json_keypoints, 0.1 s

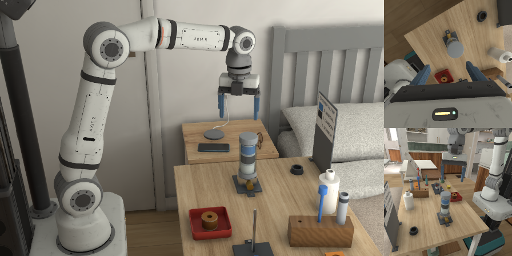R 537 124 1039, 1 -1 -100, 91 -40 1, 90. Camera 211 -1063 1612, 14 88 -45, 99 -17 -3
{"arm": {"points": [535.9, 124.5, 1159.3, 486.7, 146.1, 1038.7, 587.3, 101.5, 1039.9]}}

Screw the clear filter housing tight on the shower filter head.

{"done": true}
